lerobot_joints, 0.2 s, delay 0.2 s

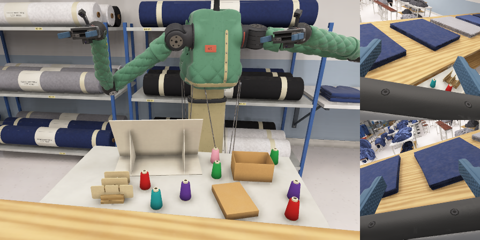R joints -21 49 58 135 -133 55 24, 529 -686 621, 97 -22 -7, -23 -97 -5, 110. L joints 73 64 -66 136 36 -25 -133, 670 102 613, 64 -76 -7, -76 -64 -10, 110. Torso joints 849. Base. Camera 1607 -338 653, -93 7 -36, 8 100 0
{"right_j1.pos": -20.9, "right_j2.pos": 49.2, "right_j3.pos": 58.2, "right_j4.pos": 135.2, "right_j5.pos": -132.7, "right_j6.pos": 54.9, "right_j7.pos": 23.7, "right_grip.pos": 100, "left_j1.pos": 72.6, "left_j2.pos": 64.2, "left_j3.pos": -66.0, "left_j4.pos": 136.0, "left_j5.pos": 35.9, "left_j6.pos": -25.3, "left_j7.pos": -132.7, "left_grip.pos": 100, "t1.pos": 849.2, "forward.pos": 0.0, "left.pos": 0.0, "turn_left.pos": 0.0}

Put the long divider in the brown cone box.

{"right_j1.pos": -20.7, "right_j2.pos": 49.5, "right_j3.pos": 57.7, "right_j4.pos": 135.5, "right_j5.pos": -133.3, "right_j6.pos": 55.3, "right_j7.pos": 24.3, "right_grip.pos": 100, "left_j1.pos": 72.5, "left_j2.pos": 64.7, "left_j3.pos": -66.1, "left_j4.pos": 135.7, "left_j5.pos": 36.2, "left_j6.pos": -24.6, "left_j7.pos": -132.9, "left_grip.pos": 100, "t1.pos": 849.2, "forward.pos": -3.0, "left.pos": -9.1, "turn_left.pos": -3.3}
